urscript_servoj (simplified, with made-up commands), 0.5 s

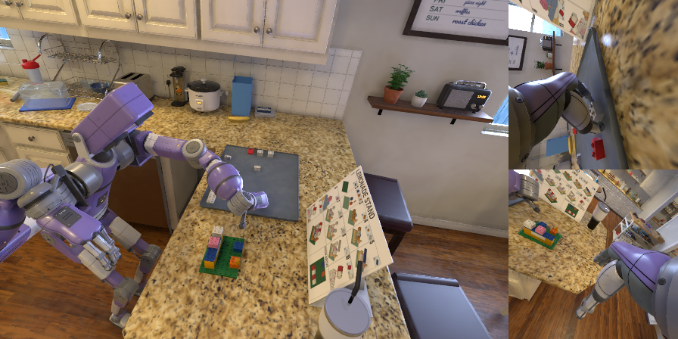R joints 140 80 -52 119 -84 108 -142, 382 -334 245, 0 0 -100, 100 0 0, 96, tips 15 -12 123, 21 106 124, 4 106 125, -13 107 122. L joints 131 2 -116 45 65 -105 57, 641 181 21, -41 58 -71, -81 -58 0, 31, tips 15 -15 124, 15 -78 126, 6 -43 74, -10 -40 66. Torso joints 338. Base. Camera 811 -610 782, -18 79 -58, 96 27 8
right: servoj([2.4457, 1.4013, -0.9070, 2.0732, -1.4595, 1.8853, -2.4710])
right: rq_move(0)
right: set_thumb([0.015, -0.012, 0.123])
right: set_index([0.021, 0.106, 0.124])
right: set_middle([0.004, 0.106, 0.125])
right: set_ring([-0.013, 0.107, 0.122])
left: servoj([2.2782, 0.0306, -2.0249, 0.7910, 1.1379, -1.8347, 1.0010])
left: rq_move(174)
left: set_thumb([0.015, -0.015, 0.124])
left: set_index([0.015, -0.078, 0.126])
left: set_middle([0.006, -0.043, 0.074])
left: set_ring([-0.010, -0.040, 0.066])
set_torso([0.338])
set_base([0.000, 0.000, 0.0000])

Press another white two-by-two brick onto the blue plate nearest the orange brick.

left: servoj([2.3660, 0.1338, -1.9349, 0.9628, 1.1615, -1.8449, 1.0986])
left: rq_move(172)
left: set_ring([-0.010, -0.040, 0.065])
set_base([0.000, 0.000, 0.0001])
